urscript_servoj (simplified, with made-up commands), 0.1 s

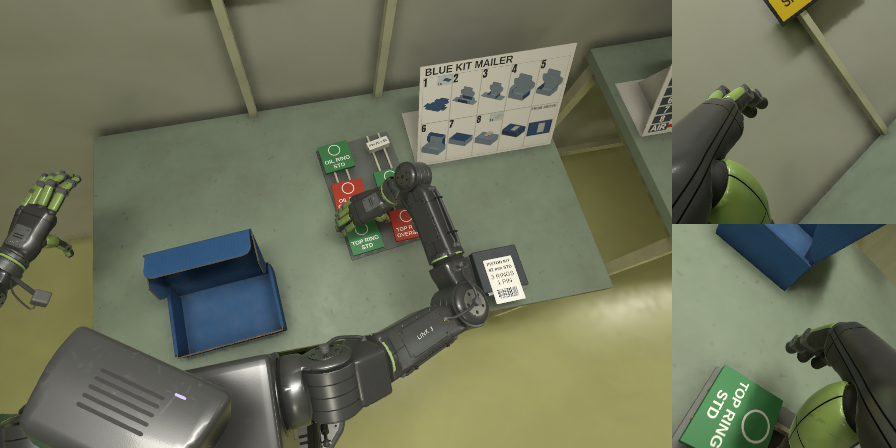R joints 25 61 -23 86 101 -92 -87, 392 -373 910, -1 0 -100, -10 99 0, 96, tips 15 -15 122, 21 109 123, 4 109 124, -12 109 120, -28 107 101. L joints 8 57 7 131 65 -49 8, 463 238 1122, 51 -30 -80, -70 40 -59, 96, tips 15 36 106, 21 -130 107, 4 -131 108, -12 -131 104, -30 -124 84. Torso joints 476. Base. Camera 51 -232 1945, 33 -6 -94, -20 -98 0
right: servoj([0.4426, 1.0708, -0.3999, 1.5023, 1.7630, -1.6038, -1.5150])
right: rq_move(0)
right: set_thumb([0.015, -0.015, 0.122])
right: set_index([0.021, 0.109, 0.123])
right: set_middle([0.004, 0.109, 0.124])
right: set_ring([-0.012, 0.109, 0.120])
right: set_little([-0.028, 0.107, 0.101])
left: servoj([0.1343, 0.9979, 0.1160, 2.2874, 1.1286, -0.8473, 0.1335])
left: rq_move(0)
left: set_thumb([0.015, 0.036, 0.106])
left: set_index([0.021, -0.130, 0.107])
left: set_middle([0.004, -0.131, 0.108])
left: set_ring([-0.012, -0.131, 0.104])
left: set_little([-0.030, -0.124, 0.084])
set_torso([0.476])
set_base([0.000, 0.000, 0.0000])

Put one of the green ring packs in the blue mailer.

right: servoj([0.4311, 1.0614, -0.4040, 1.4868, 1.7492, -1.5883, -1.5363])
right: set_index([0.021, 0.108, 0.123])
left: servoj([0.1327, 0.9983, 0.1177, 2.2882, 1.1290, -0.8471, 0.1335])
left: set_thumb([0.015, 0.037, 0.105])
left: set_middle([0.004, -0.130, 0.108])
left: set_little([-0.031, -0.126, 0.083])
